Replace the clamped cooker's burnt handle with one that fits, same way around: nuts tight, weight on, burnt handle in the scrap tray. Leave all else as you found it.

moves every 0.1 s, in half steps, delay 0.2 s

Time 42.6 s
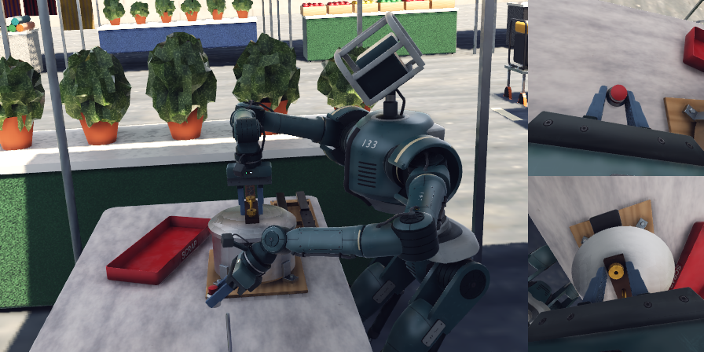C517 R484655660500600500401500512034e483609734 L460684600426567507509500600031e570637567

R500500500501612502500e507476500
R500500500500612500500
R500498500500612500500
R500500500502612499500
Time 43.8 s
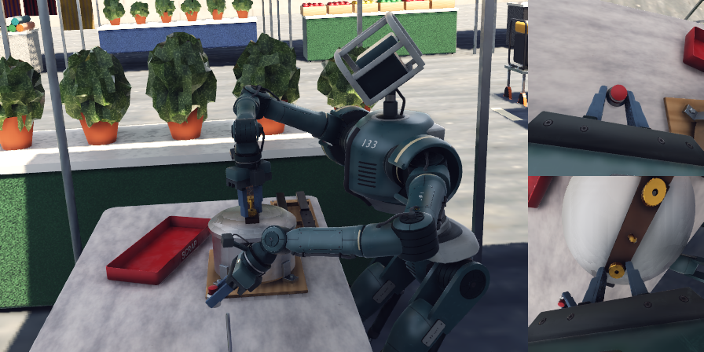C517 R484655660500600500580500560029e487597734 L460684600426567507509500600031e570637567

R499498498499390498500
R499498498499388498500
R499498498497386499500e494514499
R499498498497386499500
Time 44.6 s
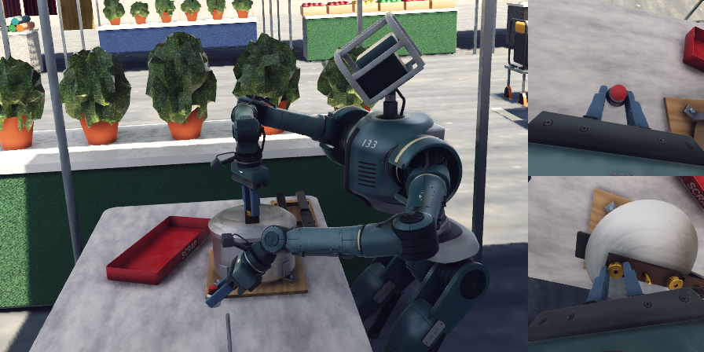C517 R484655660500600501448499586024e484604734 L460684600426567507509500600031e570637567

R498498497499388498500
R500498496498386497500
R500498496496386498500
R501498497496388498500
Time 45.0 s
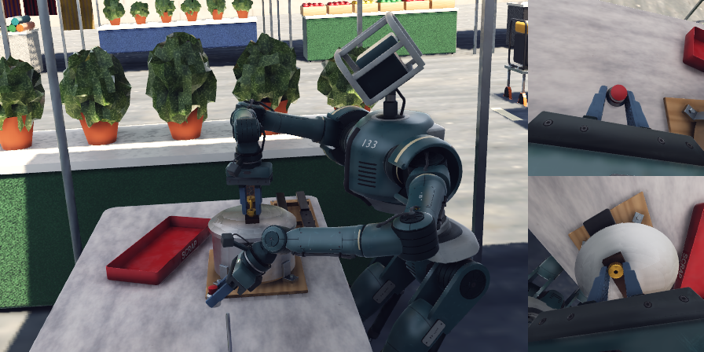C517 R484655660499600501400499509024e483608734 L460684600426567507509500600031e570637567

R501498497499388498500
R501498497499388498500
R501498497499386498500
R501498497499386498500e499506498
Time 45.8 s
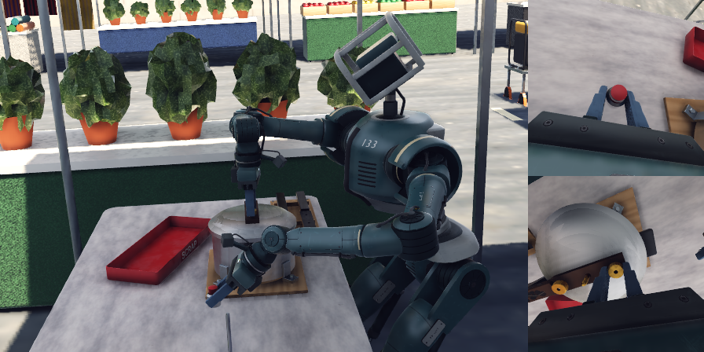C517 R484655660499600500501500400024e482613733 L460684600426567507509500600031e570637567

R502498499499388498500
R502498499499390498500
R502498499499398498500
R502498499499434498500
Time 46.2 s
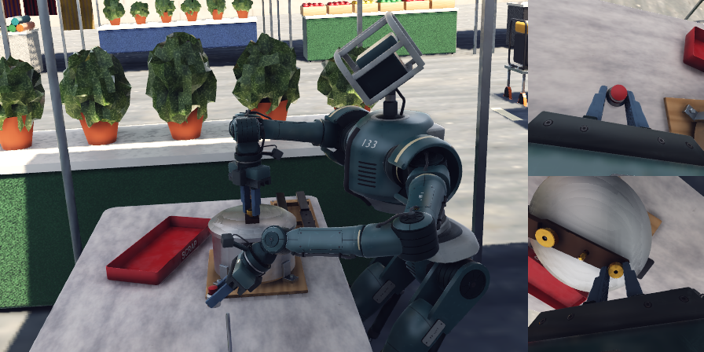C517 R484655660499600500575501434024e482616733 L460685600426567507509500600031e570637567

hold
hold
hold
R500498500502546499510e503486501
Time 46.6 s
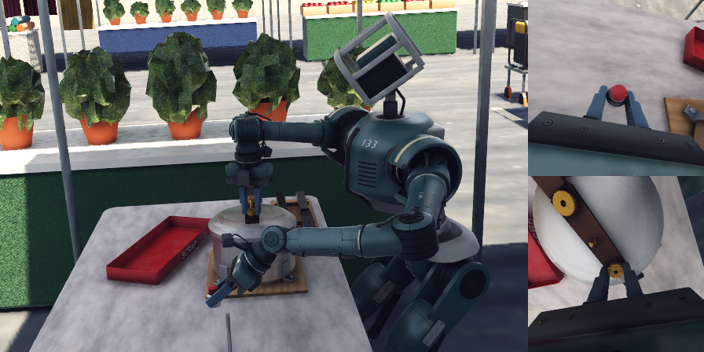C517 R484655660499600500595501467024e482617733 L460685600426567507509500600031e570637567

R500498500502590499500e506466506
R500500500500608500500
R500500500500612500500
R500500500500614500500
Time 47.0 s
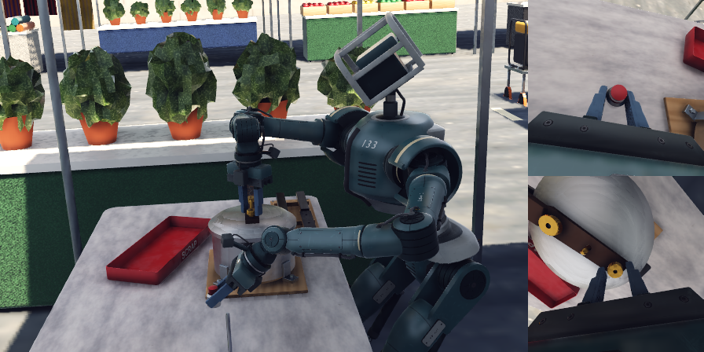C517 R484654660500600500573501432034e482614733 L460685600426567507509500600031e570637567

R500500500501612502500
R501500502501612502500e503482505
R500500500500612500500
R498500501500612500500
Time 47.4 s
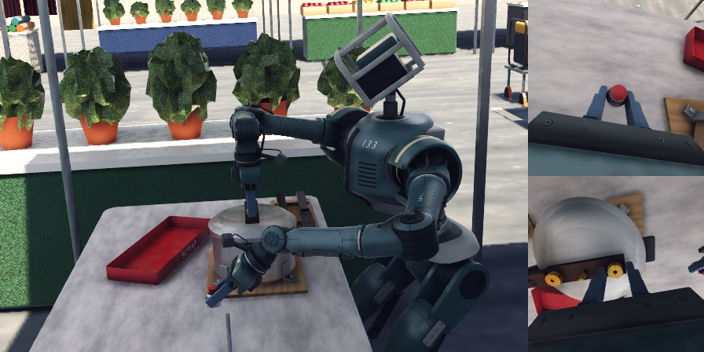C517 R484654660500600500498500400034e483611734 L460684600426567507509500600031e570637567

R500500500500614500500
R500500500501614502500
R500500500501612502500e507478503
R500500500501612502500
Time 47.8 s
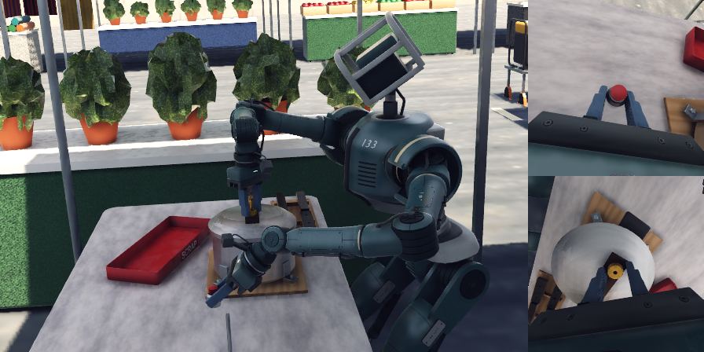C517 R484654660500600500424500435034e484607734 L460685600426567507509500600031e570637567

R500498500501612502500
R502500499500612500500
R501500502500612500500
R501500502501612502500
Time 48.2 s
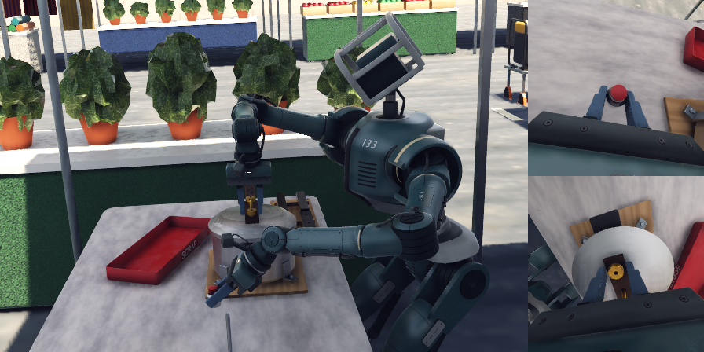C517 R484654660500600500401500512034e485603734 L460685600426567507509500600031e570637567

R500500500501612502500
R500500500500612500500e512474500
R500500500500612500500
R500498500501614502500
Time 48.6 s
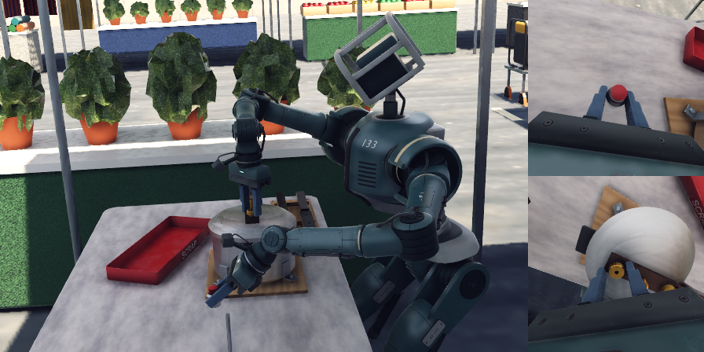C517 R484655660500600500442500582034e486600734 L460684600426567507509500600031e570637567

R500500500501614502500
R500500500501612502500
R500500500500612500500
R500498500500612500500
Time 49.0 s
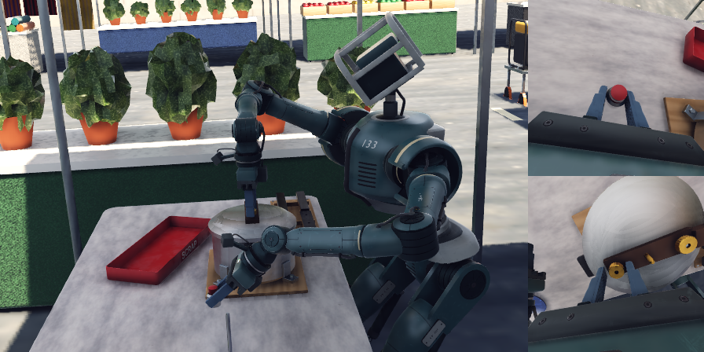C517 R484654660500600500522500597034e489594734 L460684600426567507509500600031e570637567

R500500500502596499466
R500500500500518500500
R500500500500436500500
R498500501500396500500
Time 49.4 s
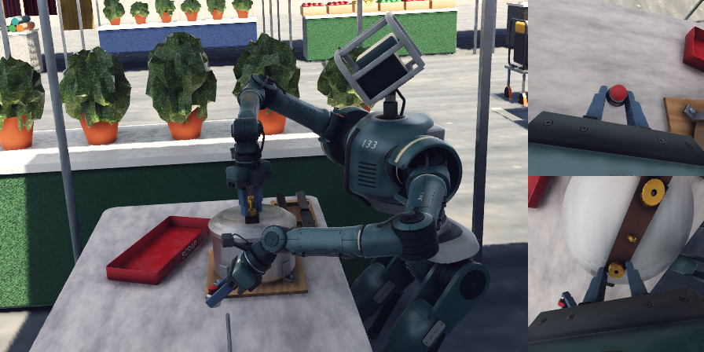C517 R484654660500600500580500560028e492590733 L460684600426567507509500600031e570637567

R498500501499388498500e488520503
R497500499499388498500
R497500499497388499500
R497500499497388499500
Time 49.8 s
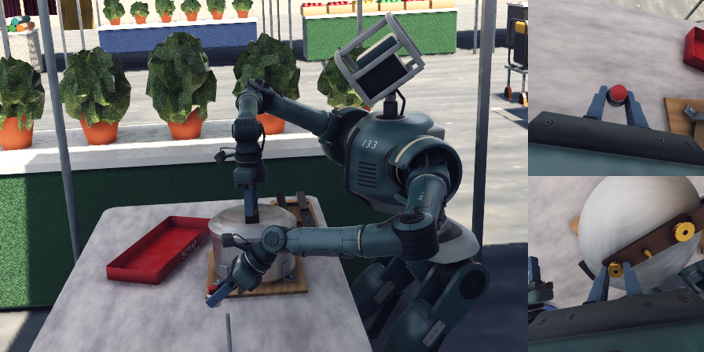C517 R484654660500600500519500598024e489593734 L460684600426567507509500600031e570637567

R497500499497386499500
R498500497497386499500
R498498497497386499500
R498498497497388499500
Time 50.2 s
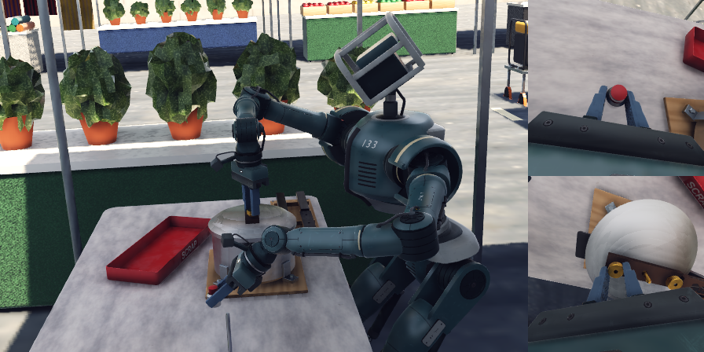C517 R484654660500600501449500586024e487598734 L460684600426567507509500600031e570637567

R498498497497388499500
R500498496498386497500e494516501
R500498496498386497500
R500498496498386497500
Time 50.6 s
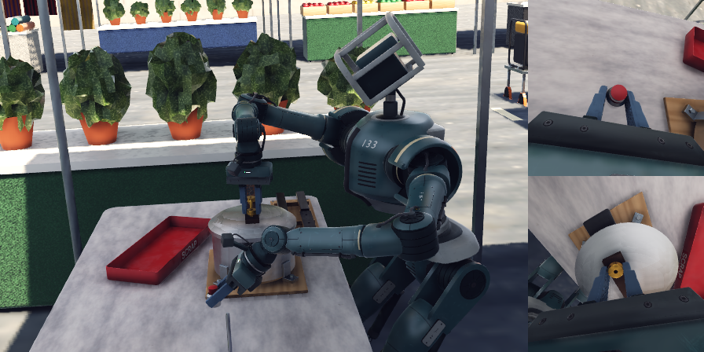C517 R484654660499600501400499509024e485603734 L460684600426567507509500600031e570637567

R500498496498388497500
R501498497498388497500
R501498497498386497500
R502498496499386498500
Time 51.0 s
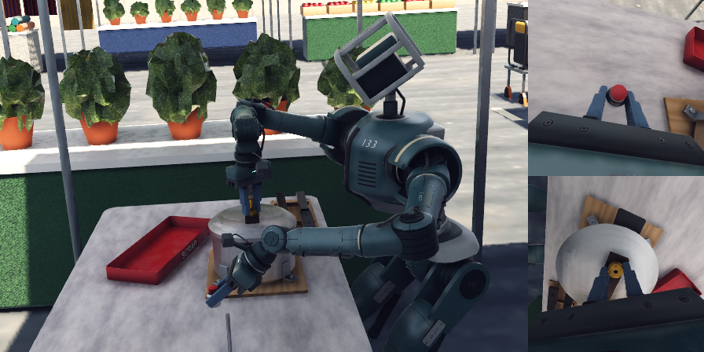C517 R484654660500600501426500432024e484607734 L460684600426567507509500600031e570637567

R502498496499386498500
R502498496499386498500e499508498
R502498499499388498500
R502498499499388498500
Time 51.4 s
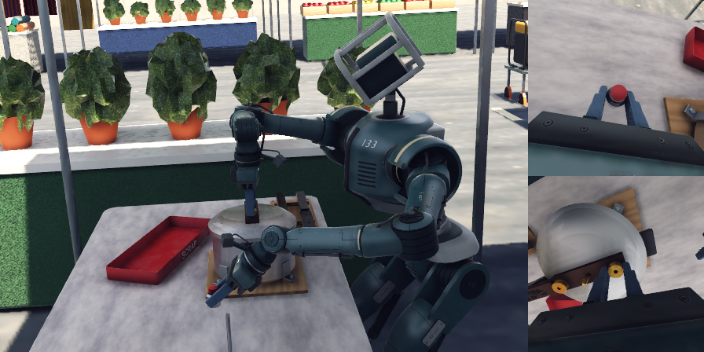C517 R484654660500600501491501400024e483610734 L460685600426567507509500600031e570637567

R502496499499388498500
R502496499499388498500
R500496500499396498500
R500498500500436500500
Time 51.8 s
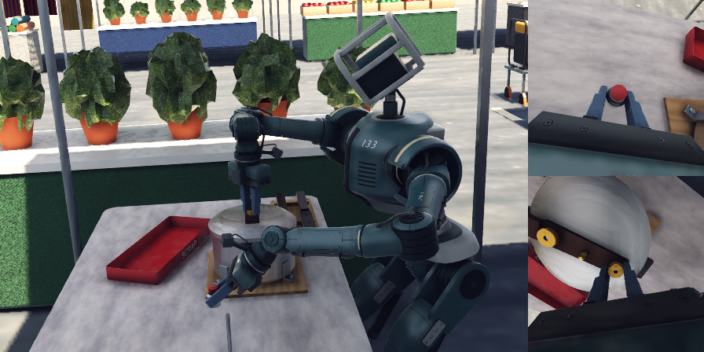C517 R484654660500600500575500434024e482612733 L460685600426567507509500600031e570637567

R500498500500476500500
hold
hold
R500480500
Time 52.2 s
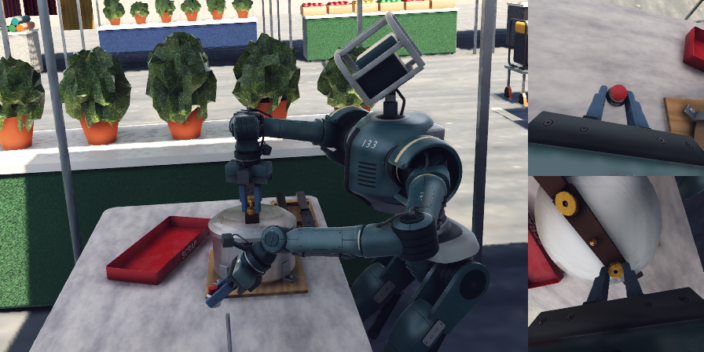C517 R484653660500600500595500468024e482614733 L460684600426567507509500600031e570637567

R500458507500504500500
R493450535500518500500e502466529
R484454569501534502500e501454567
R480472597500550500500e500462596
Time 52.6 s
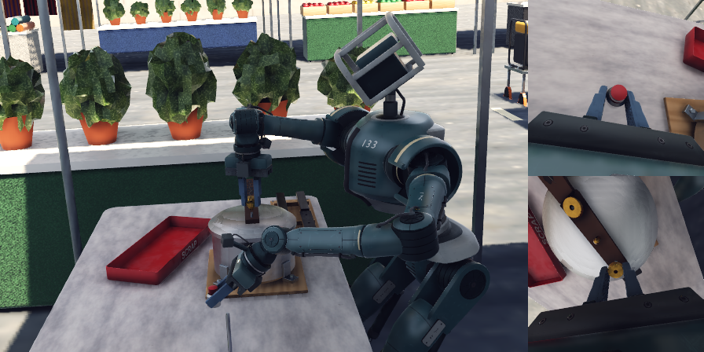C517 R484649660500600500594500467024e483612733 L460685600426567507509500600031e570637567

R478490612500560500500
R475500619502566499500
R474500622502566499500
R474500622502566499500
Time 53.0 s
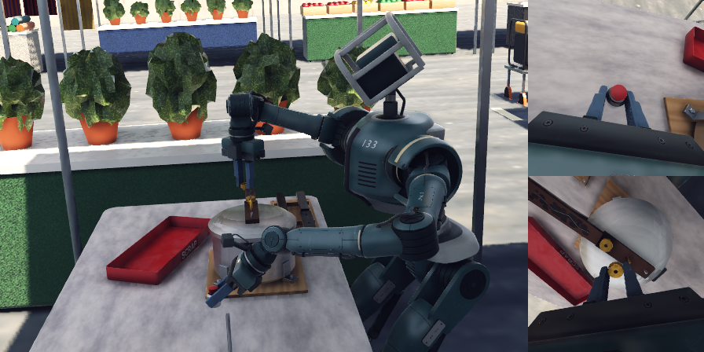C517 R480643679499600499578500437024e483605752 L460684600426567507509500600031e570637567

R476500621503566501500
R475500619503566501500e538506601
R475498619500566500500
R476500621500566500500
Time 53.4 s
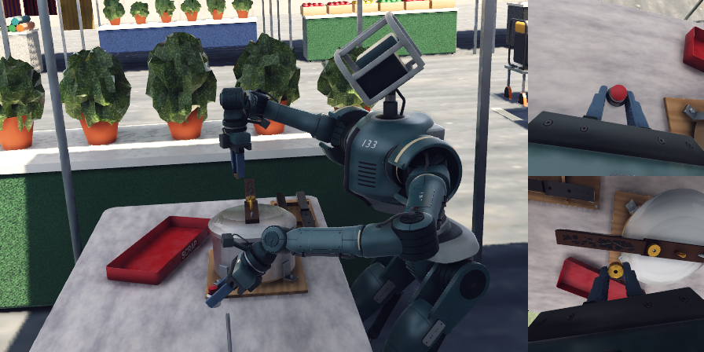C517 R475643705500600500538500408024e487608776 L460684600426567507509500600031e570637567

R476508621503566501500
R475518616503566501500
R476530613500566500500
R478550605500566500500
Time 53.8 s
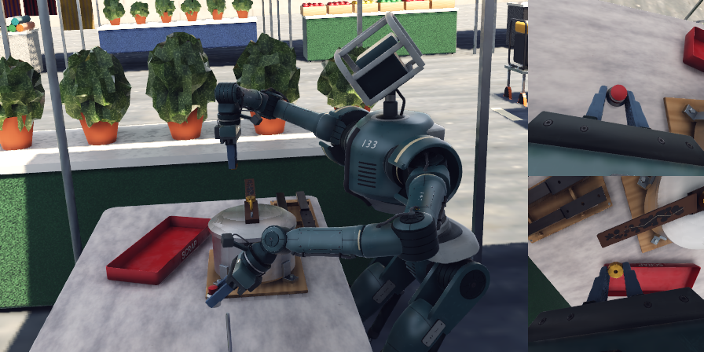C517 R469644734500600500483500401024e498612797 L460684600426567507509500600031e570637567

R480568597503566501500
R484586580503566501500
R487598562501566502500
R491610543500564500500
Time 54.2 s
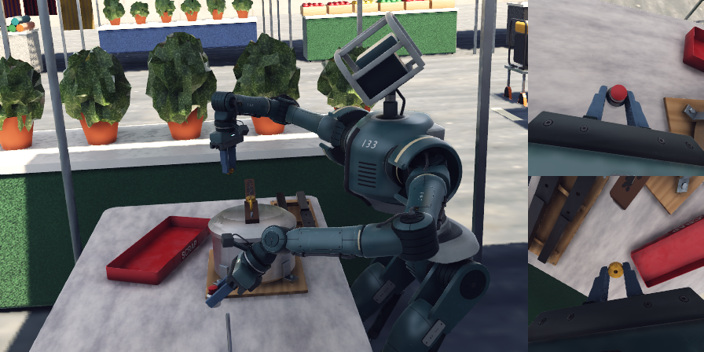C517 R465654754500600500443500418024e510620810 L460684600426567507509500600031e570637567

R495616526500562500500
R498620513501554502500
R500616504501542502500
R501590502500524500500
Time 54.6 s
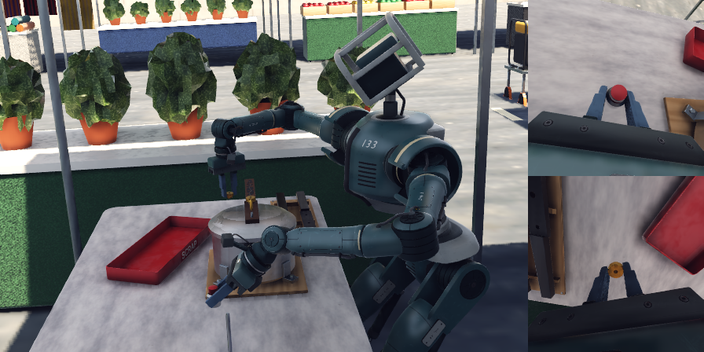C517 R463681765501600500409501459024e517627816 L460684600426567507509500600031e570637567

R500562500
R502538499
R502522499
R500510500
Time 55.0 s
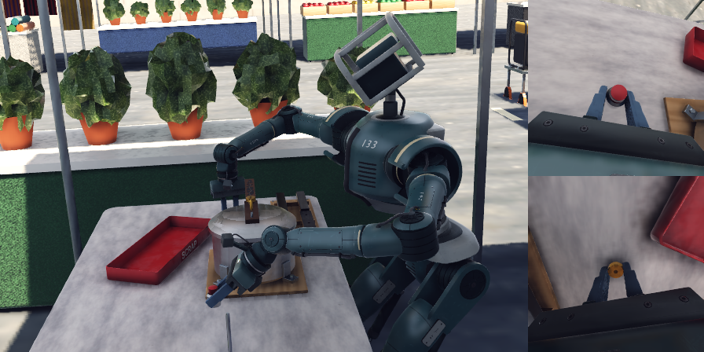C517 R463699765501600500404501473024e516630815 L460684600426567507509500600031e570637567

hold
hold
R500500500500500500518
hold
hold
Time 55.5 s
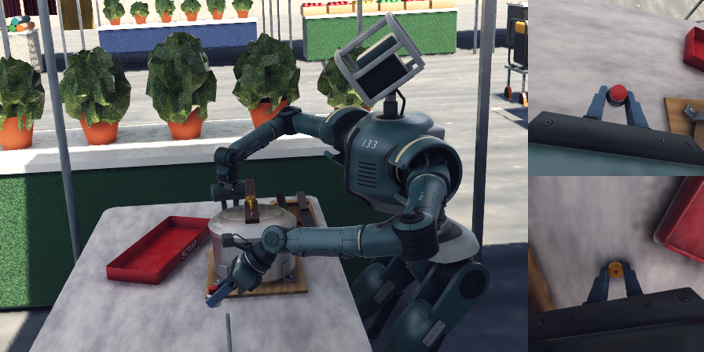C517 R463700765500600500404500473024e516630815 L460684600426567507509500600031e570637567

R500500500
R500496500
R500478500
R500454500500504500500
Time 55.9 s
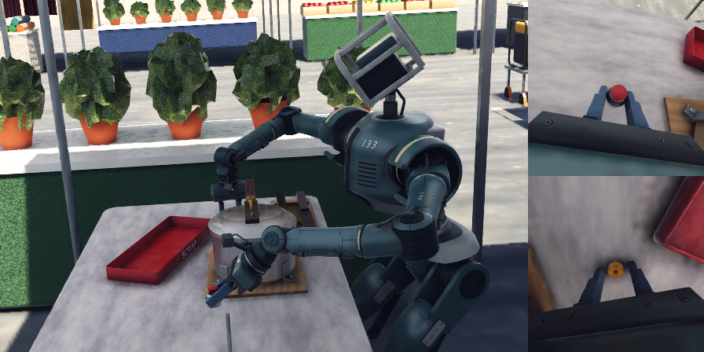C517 R463701765500600500404500473042e516631815 L460685600426567507509500600031e570637567

R499420498500522500500e508482505
R499392498501542502500e504478502 Le499494498
R502378492501562502500
R505378481500576500500
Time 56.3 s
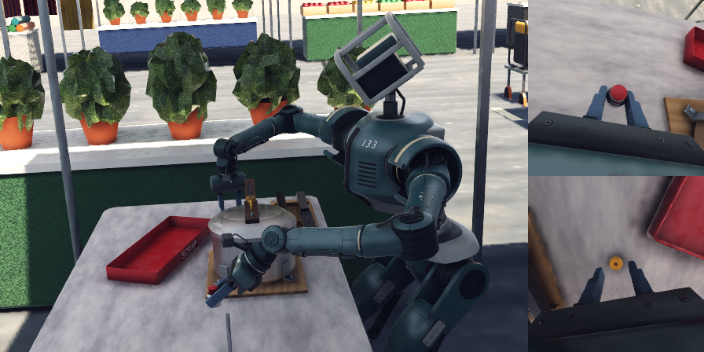C517 R463691765500600500402500480042e517629816 L460684600426567507509500600031e570637567

R509384464502580499500
R514392447502582499500
R519406427500584500500
R523422411500584500500e450454453
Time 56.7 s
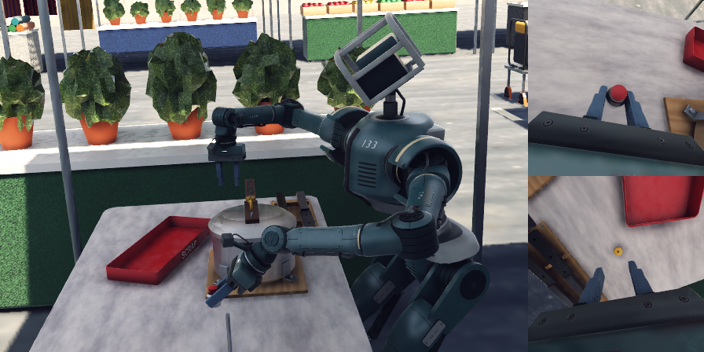C517 R464665761500600500405500531042e515624814 L460684600426567507509500600031e570636567

R526442397502584499500
R531460390501584502500
R532478384500584500500
R533490381500584500500
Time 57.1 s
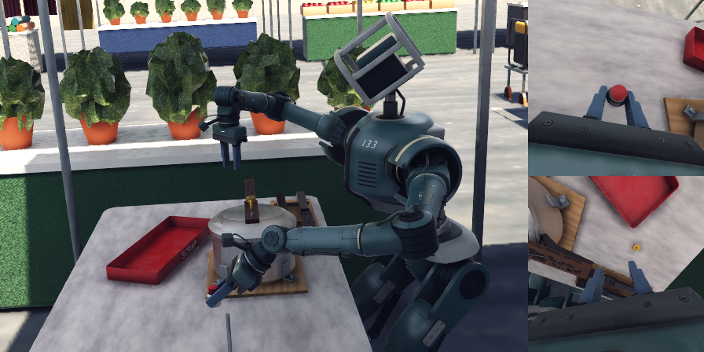C517 R469647742500600500441500580042e504615804 L460684600426567507509500600031e570636567

R532498380500584500500e457456414
R532500380498584501500
R533500381498584501500
R532500384500582500500
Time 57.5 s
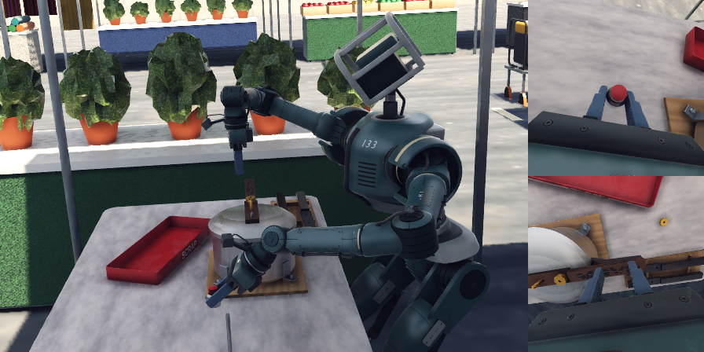C517 R475644717500600501498499600042e493606787 L460685600426567507509500600031e570636567

R528500401500570500500
R521500424498554501500
R510500459498532501500
R503500486
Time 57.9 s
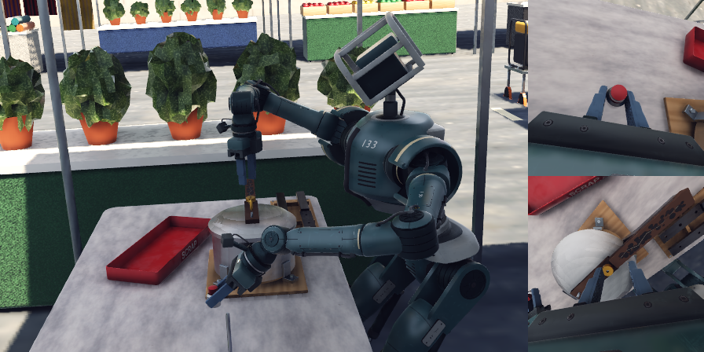C517 R482644692500600501553499585042e487598766 L460685600426567507509500600031e570636567

hold
hold
R498516501500518500496
R497532502500538500500
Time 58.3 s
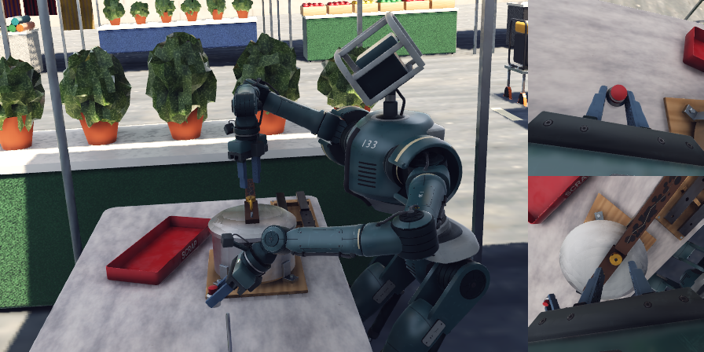C517 R483644687500600500564500576042e487597761 L460684600426567507509500600031e570636567

R497540502500546500500
R498540501500544500500
R501532502500528500500
R501520502
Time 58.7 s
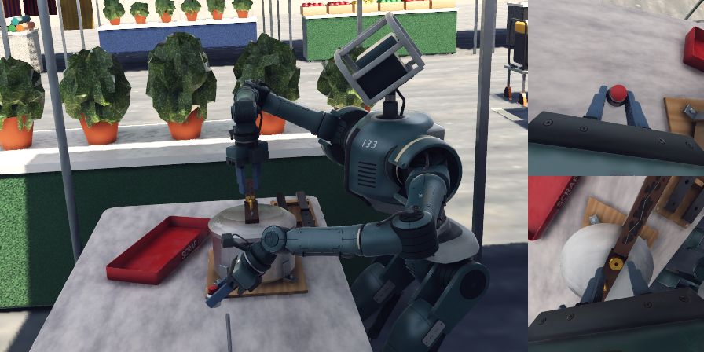C517 R483650687500600500580500560038e487598762 L460684600426567507509500600031e570636567

R500510500
hold
R500500500
hold
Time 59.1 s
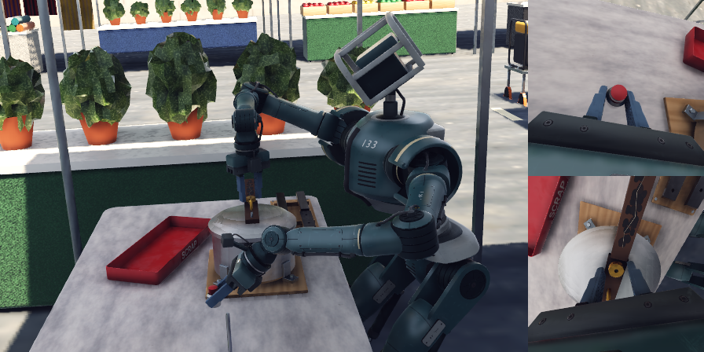C517 R483655687500600500587500550038e486600762 L460684600426567507509500600031e570636567

R500500500500500500496
hold
R501500502500500500466
hold
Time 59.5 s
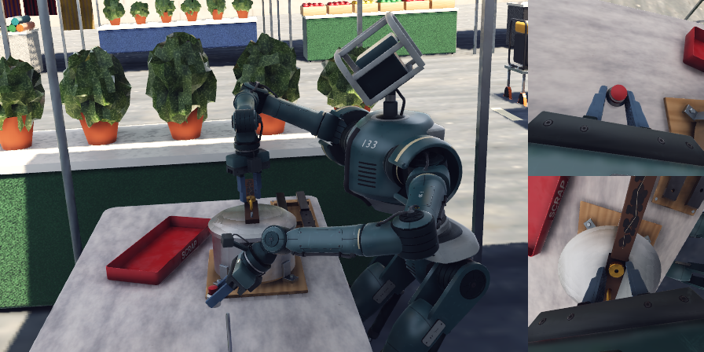C517 R483655687500600500587500550034e486600762 L460684600426567507509500600031e570636567

R500498500
hold
R500498500500492500500
R500498500500456500500e499500498
